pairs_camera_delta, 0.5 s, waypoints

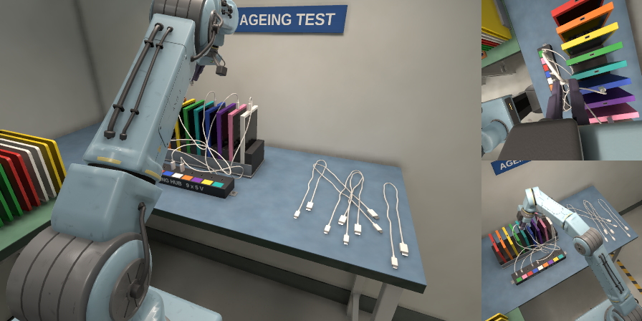R -150 -262 852, -50 68 53, 49 -29 82, 11. Camera 1271, 0 -89 -45

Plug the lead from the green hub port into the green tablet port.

position x=-6 y=+24 z=+86 rotation rx=+8.4 ry=-6.8 rz=-1.6 grip=-11
